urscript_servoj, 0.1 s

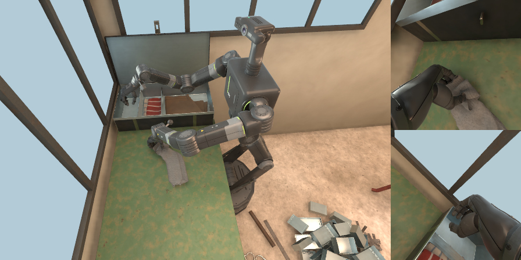R joints 51 16 -17 82 23 -85 8, 630 -211 1064, 7 1 -100, 99 14 7, 17, tips 15 31 124, 21 63 125, 4 63 125, -13 63 122, -27 65 110. L joints 78 7 -116 66 81 -39 21, 492 -29 832, -18 19 -97, -65 71 26, 31, tips 15 -24 125, 21 -70 126, 4 -69 125, -14 -73 123, -29 -73 110. Torso joints 395. Base. Camera 392 777 1933, -10 -63 -77, -99 16 0
servoj([0.8830, 0.2812, -0.3051, 1.4231, 0.4049, -1.4873, 0.1324]) # right
rq_move(209) # right
set_thumb([0.015, 0.031, 0.124]) # right
set_index([0.021, 0.063, 0.125]) # right
set_middle([0.004, 0.063, 0.125]) # right
set_ring([-0.013, 0.063, 0.122]) # right
set_little([-0.027, 0.065, 0.110]) # right
servoj([1.3615, 0.1152, -2.0277, 1.1544, 1.4153, -0.6827, 0.3608]) # left
rq_move(172) # left
set_thumb([0.015, -0.024, 0.125]) # left
set_index([0.021, -0.070, 0.126]) # left
set_middle([0.004, -0.069, 0.125]) # left
set_ring([-0.014, -0.073, 0.123]) # left
set_little([-0.029, -0.073, 0.110]) # left
set_torso([0.395])
set_base([0.000, 0.000, 0.0000])

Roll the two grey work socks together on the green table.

servoj([0.8845, 0.2812, -0.3049, 1.4237, 0.4053, -1.4893, 0.1326]) # right
set_middle([0.004, 0.064, 0.125]) # right
set_little([-0.027, 0.066, 0.110]) # right
servoj([1.3583, 0.1088, -2.0165, 1.1411, 1.4185, -0.6914, 0.3504]) # left
rq_move(131) # left
set_thumb([0.015, -0.016, 0.125]) # left
set_index([0.021, -0.078, 0.125]) # left
set_middle([0.004, -0.077, 0.125]) # left
set_ring([-0.012, -0.077, 0.122]) # left
set_little([-0.027, -0.079, 0.109]) # left
set_torso([0.393])
set_base([0.000, 0.000, 0.0002])
